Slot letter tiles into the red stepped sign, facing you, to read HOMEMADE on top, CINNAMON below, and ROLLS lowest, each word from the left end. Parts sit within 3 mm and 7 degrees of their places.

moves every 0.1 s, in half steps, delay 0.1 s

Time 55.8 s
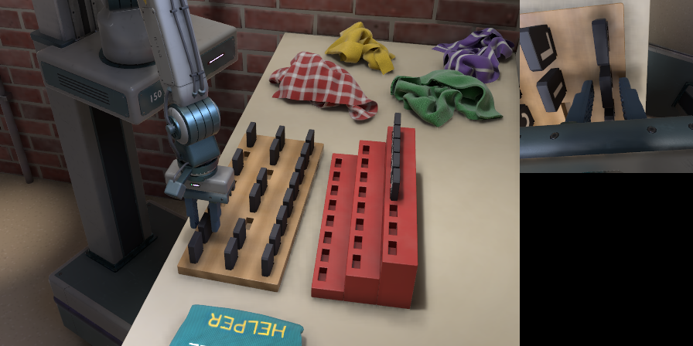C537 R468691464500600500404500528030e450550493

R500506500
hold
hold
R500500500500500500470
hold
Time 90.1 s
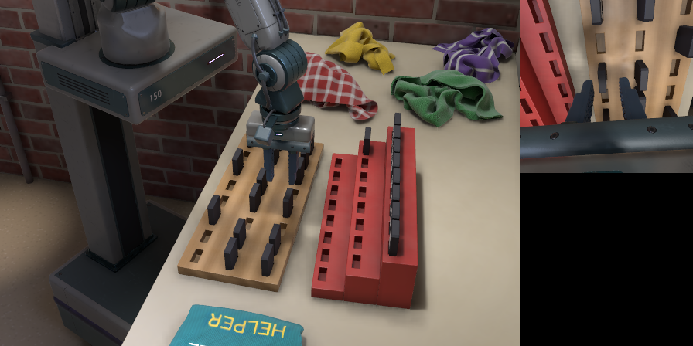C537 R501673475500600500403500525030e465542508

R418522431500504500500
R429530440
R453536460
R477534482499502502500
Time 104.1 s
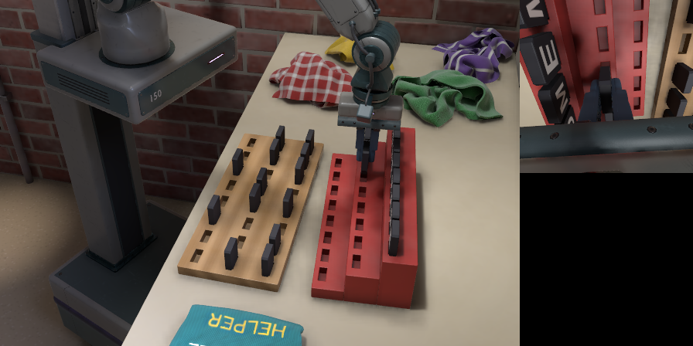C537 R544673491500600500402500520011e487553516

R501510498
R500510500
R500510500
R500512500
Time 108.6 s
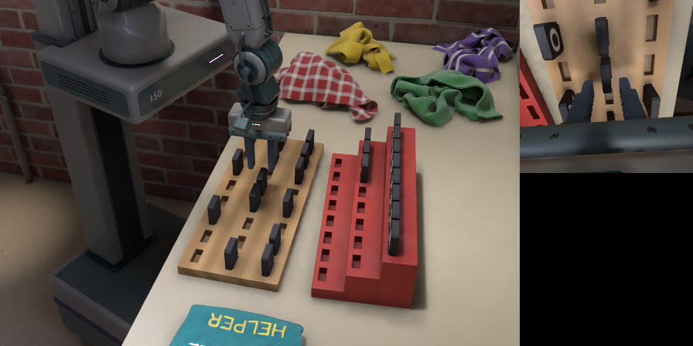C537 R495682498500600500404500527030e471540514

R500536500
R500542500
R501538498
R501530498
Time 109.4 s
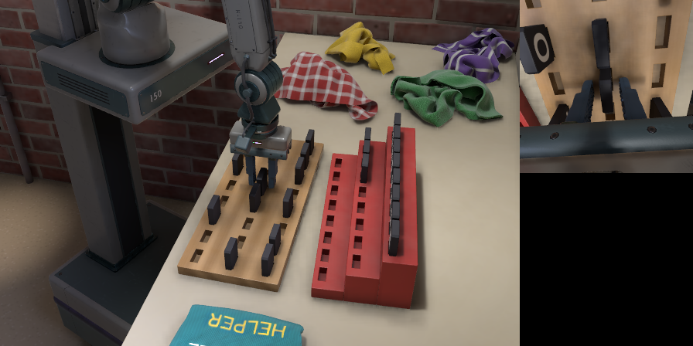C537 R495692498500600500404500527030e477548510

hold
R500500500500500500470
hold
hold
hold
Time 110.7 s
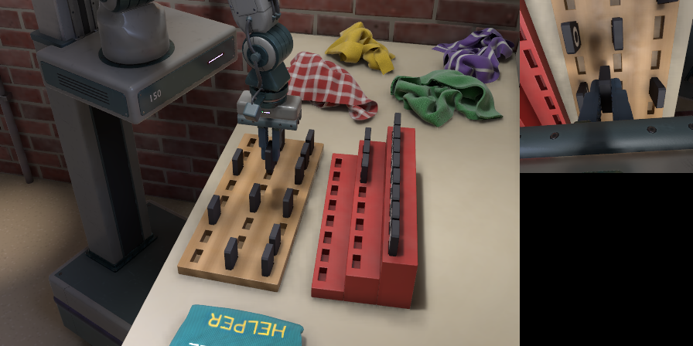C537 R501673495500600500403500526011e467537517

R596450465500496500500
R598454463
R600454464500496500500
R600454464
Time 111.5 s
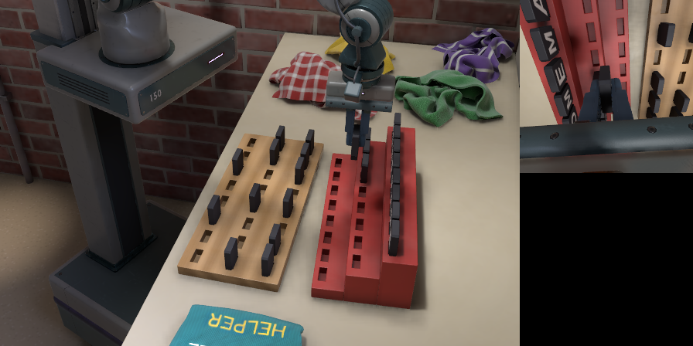C537 R539658481499600500402499521011e477544515

R509578495499498497500
R498564499
R497536501
R499516502
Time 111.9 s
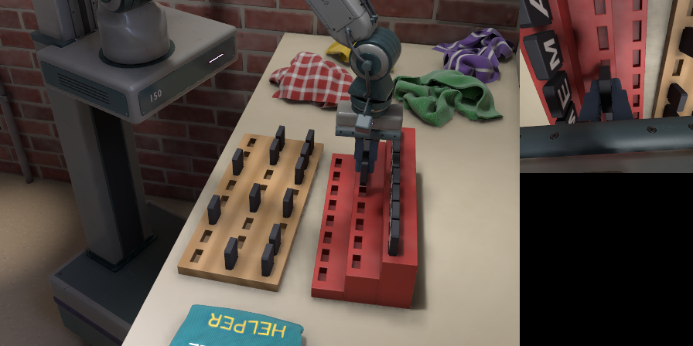C537 R542673480500600500402500520011e484555510

hold
hold
hold
R500502500
R500506500
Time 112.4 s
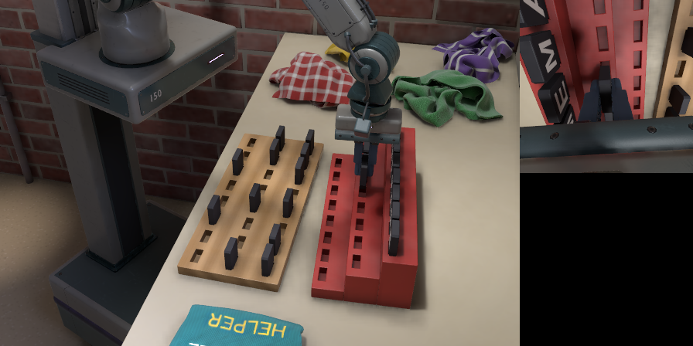C537 R542673480500600500402500520011e485555510

R503510499
R503510499
R502510501
R500510500
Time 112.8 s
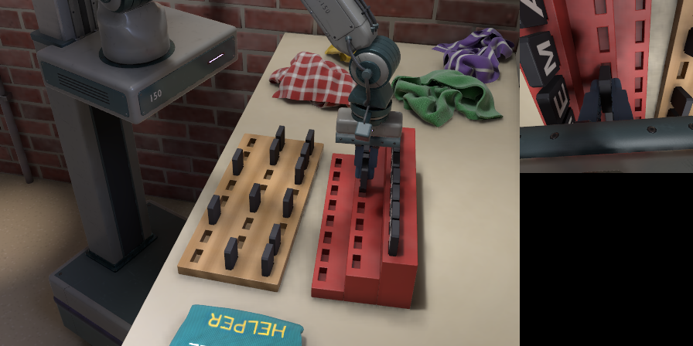C537 R542675480500600500402500520011e485556510

R500512500
R500512500
R500512500
R498510499
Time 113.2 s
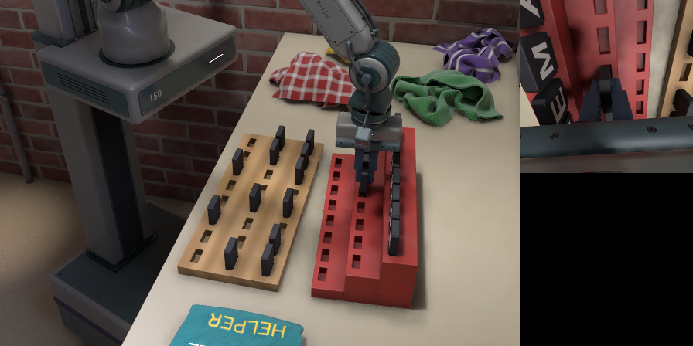C537 R542677480500600500402500520011e486557509

R498510499
R500514500
R500514500
R500512500
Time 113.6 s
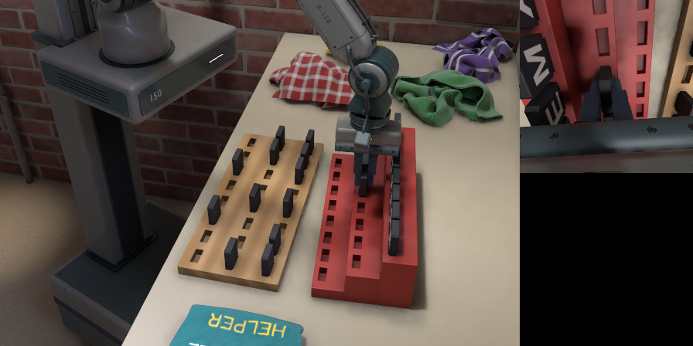C537 R542680480500600500402500520011e487559509

R500508500
hold
hold
R500502500500500500519
hold
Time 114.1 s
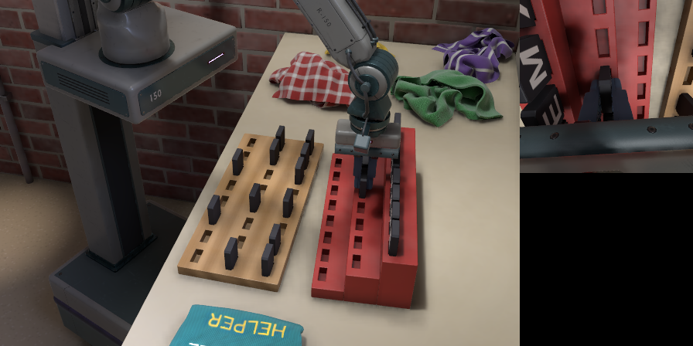C537 R542681480500600500402500520011e487560509

hold
hold
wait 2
R500486500
R499470502
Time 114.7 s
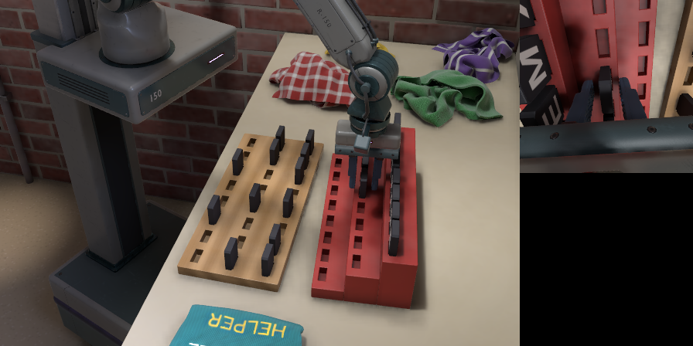C537 R542681480500600500402500520030e487560508

R496444511
R490432526
R479446554500502500500
R466476581499504502500e488446553
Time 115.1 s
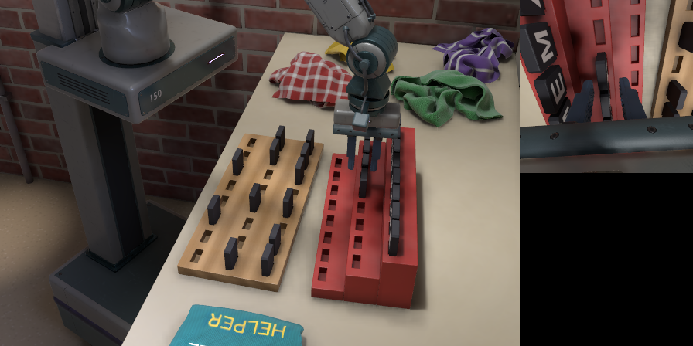C537 R540669485501600500402501520030e483550513

R460502596499506502500e496456554
R460514600e499464551
R459520600502504501500e502472548
R457520599502504501500
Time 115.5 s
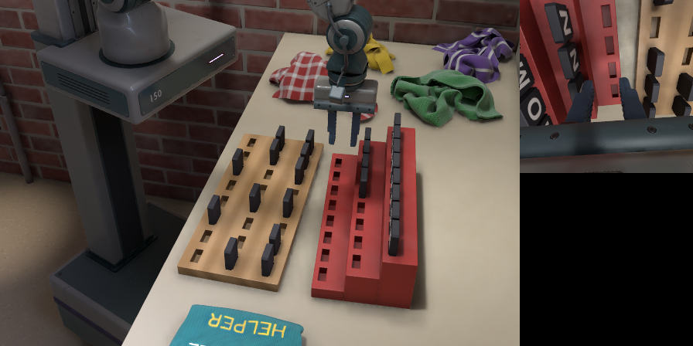C537 R533670503500600499403500523030e482544522

R458520602
R459522600500504500500
R463528589
R468536576500504500500
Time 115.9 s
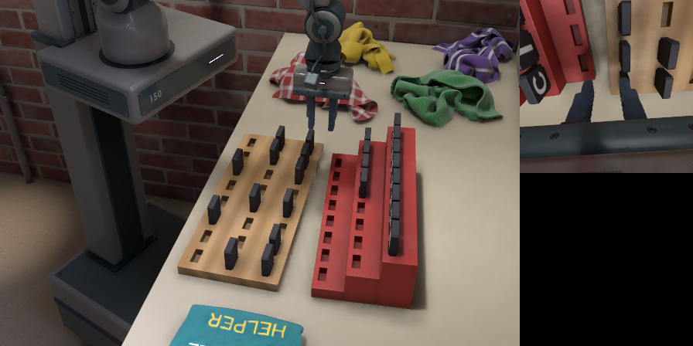C537 R525675523500600500403500526030e484539532

R480538546
R491534522
R499520504
hold
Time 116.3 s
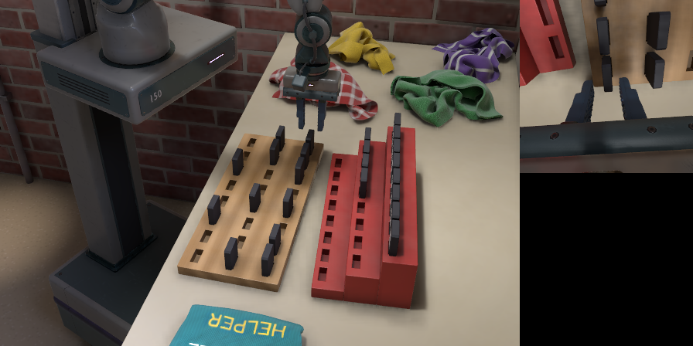C537 R521682531500600499404500527030e489541538

hold
R498510499
R498522499
R498536499
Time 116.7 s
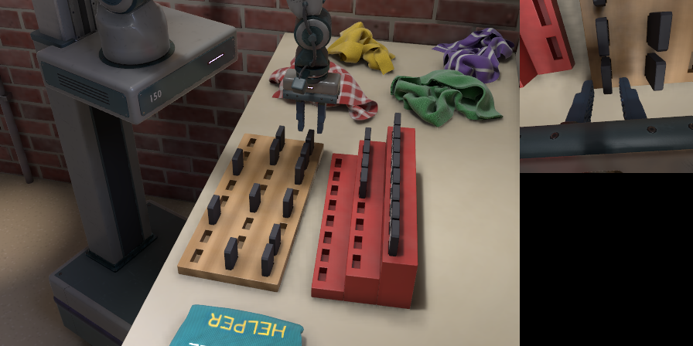C537 R521683531500600500404500527030e490542537

R500540500
R498538499
R500530500
R500516500
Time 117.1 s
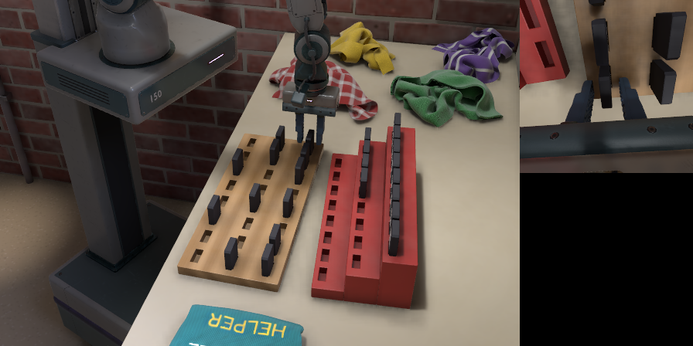C537 R521691531500600500404500527030e495548536

R500506500
hold
hold
R500500500500500500470
hold
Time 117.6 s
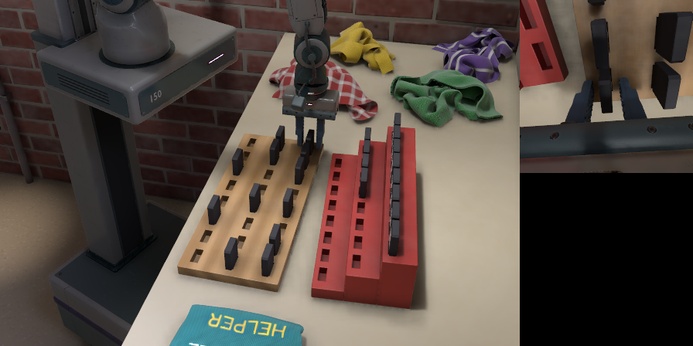C537 R521692531500600500404500527027e496549536

hold
hold
R500492500
R500478500
R500452500
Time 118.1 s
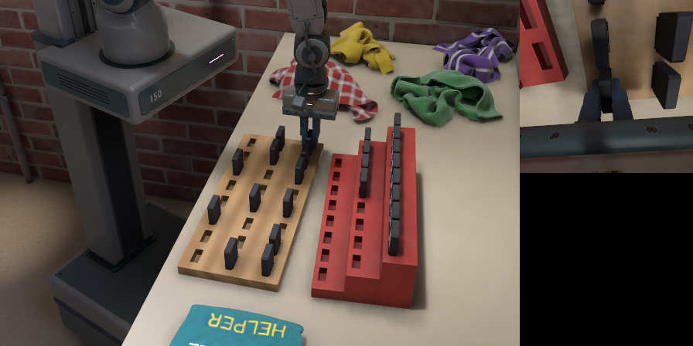C537 R521692531500600500404500527011e496549536

R500428500
R504408491
R508400475502498501500
R515410450502496501500
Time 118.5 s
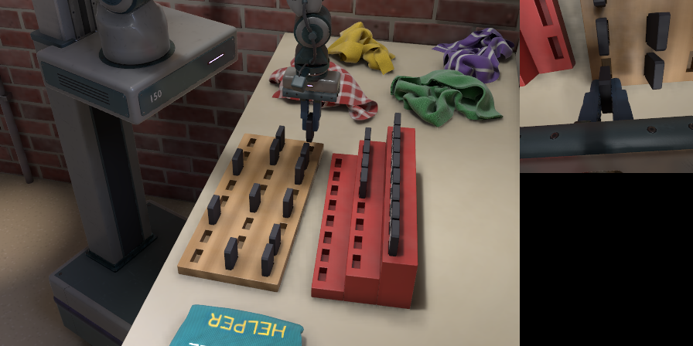C537 R521679530500600499404501527011e487540537

R522432423e456478474
R528454406500498500500e476498467
R532464397500498500500
R532468397
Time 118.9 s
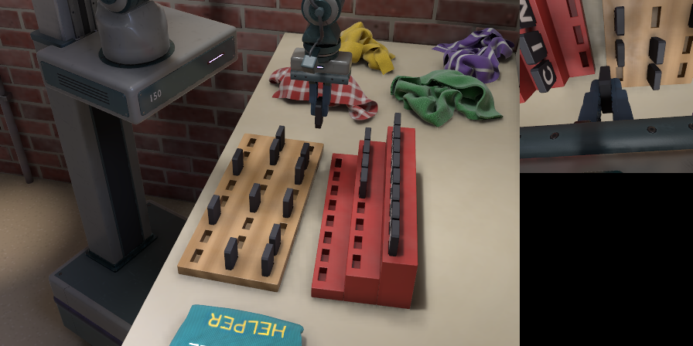C537 R525664517500600500403500525011e477534532

R533466395500498500500
R532468397498496499500
R533468395
R531470394500498500500
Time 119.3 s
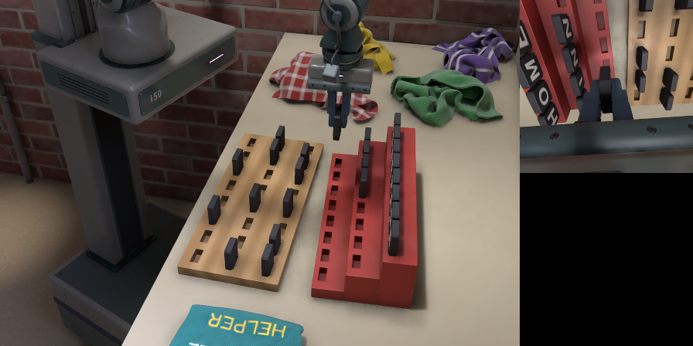C537 R532657496500600500403500523011e475538523

R533472395500498500500
R529496404
R524536423498496499500
R513574449
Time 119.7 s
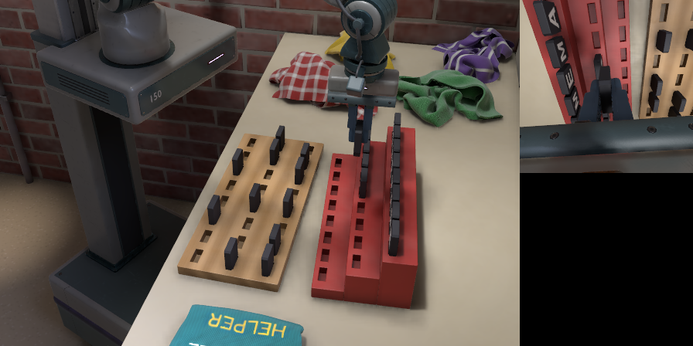C537 R538653475500600500402500522011e476545514

R507592477
R501584496498498499500
R500562504
R499536502
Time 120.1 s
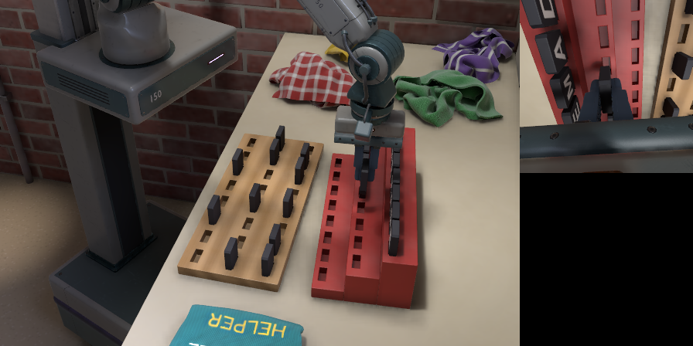C537 R540668469500600500402500520011e482556507

hold
hold
hold
hold
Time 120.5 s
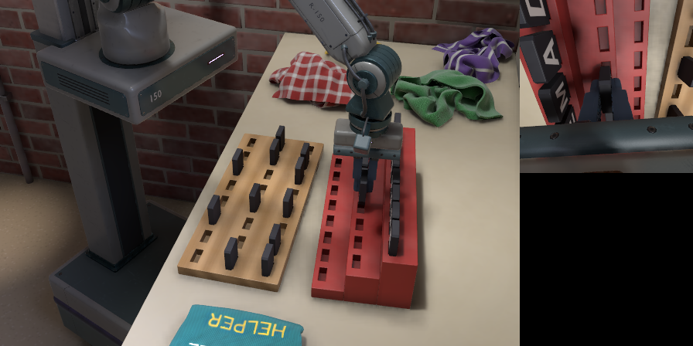C537 R540673469500600499402500519011e483558506

R500500500
R500504500
R500508500
R500512500
R500512500
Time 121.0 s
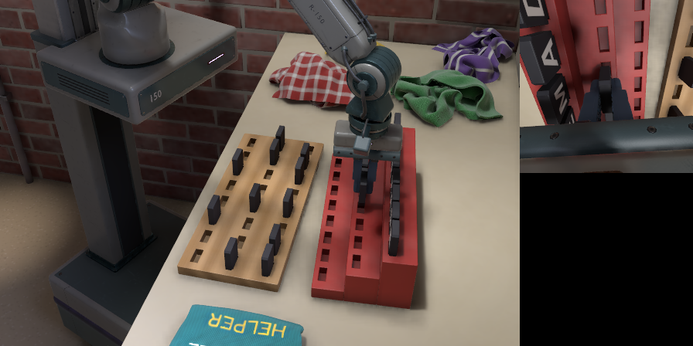C537 R540674469500600499402500519011e483559506

R500512500
R500510500
R500510500
R500510500
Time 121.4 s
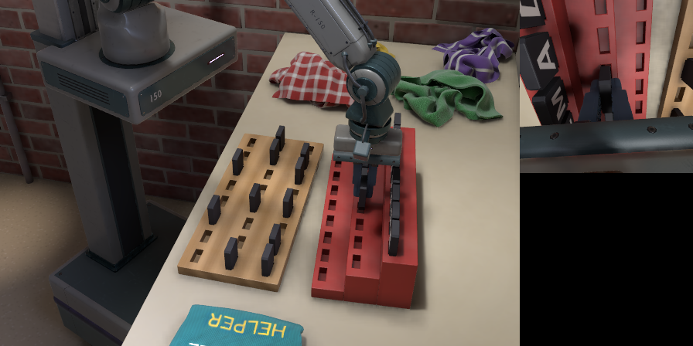C537 R540676469500600499402500519011e484560505

R500512500
R500512500
R500512500
R500516500
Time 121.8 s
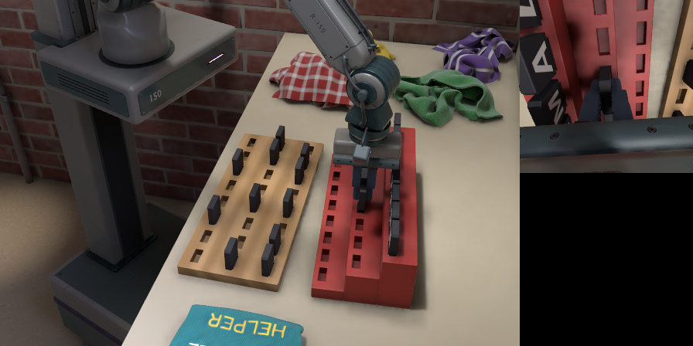C537 R540678469500600500402500519011e485561505

R500512500
R500510500
hold
hold
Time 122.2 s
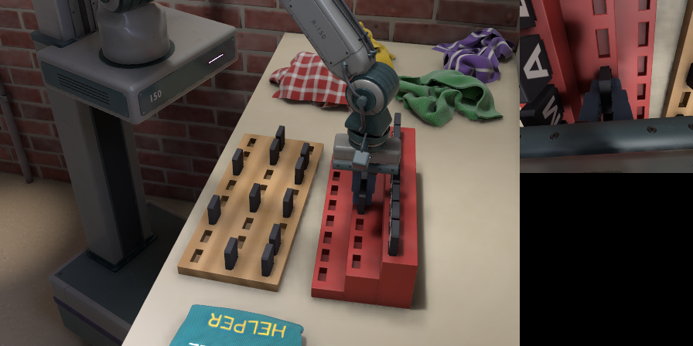C537 R540681469500600499402500519011e485563504

R500502500500500500519
hold
hold
hold
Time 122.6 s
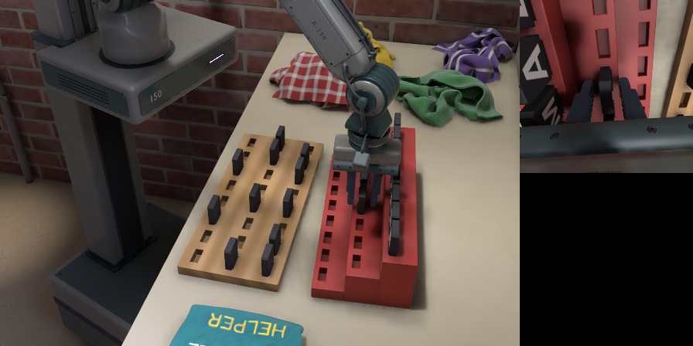C537 R540681469500600500402500519030e485563504

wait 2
R500486500
R500470500
R494446498
R486432492500502500500
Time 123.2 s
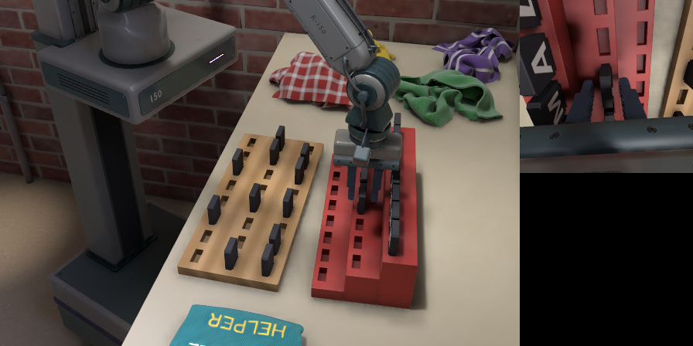C537 R540677469500600499402500519030e485562504

R458438475500504500500
R433462458500504500500
R413492448502504501500
R411510448502504501500e456490476
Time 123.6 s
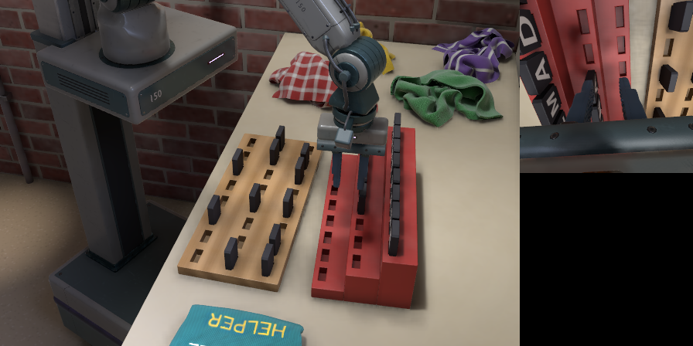C537 R530667463500600499402500522030e477554505

R411522448500504500500
R411526448500504500500
R409530447500504500500
R413532448
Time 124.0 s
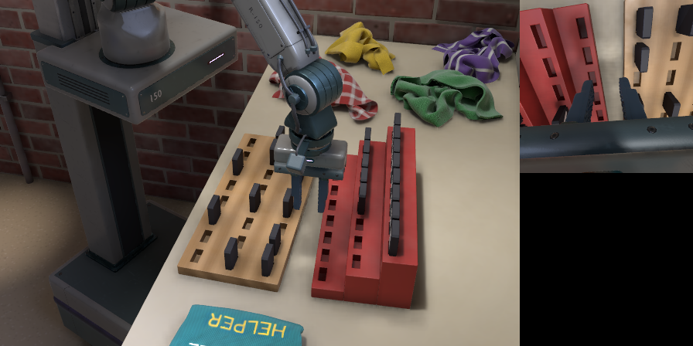C537 R513671453500600500403500524030e468553499

R421536454500504500500
R434538461
R458538475500504500500
R481532488
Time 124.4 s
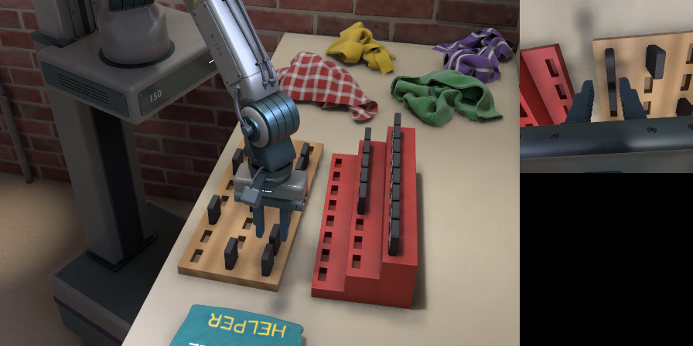C537 R497679444500600500404500527030e460556492

R496520499
hold
hold
hold
hold
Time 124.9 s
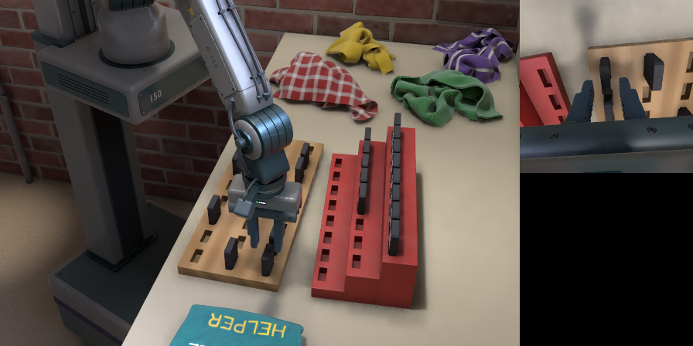C537 R496682443500600500404500527030e460559490

R500508500
R500520500
R502534501
R502540501
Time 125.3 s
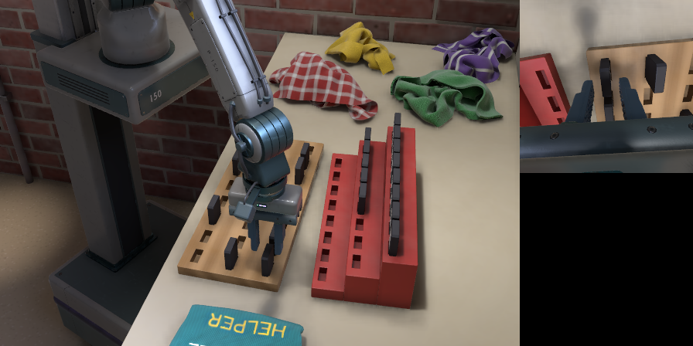C537 R496685443500600500404500527030e460560489

R500538500
R498530499
R498516499
hold
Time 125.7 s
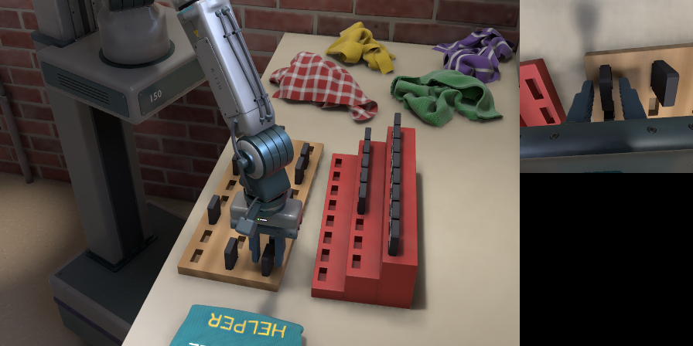C537 R496692443500600500404500527030e462565487

hold
R500500500500500500470
hold
hold
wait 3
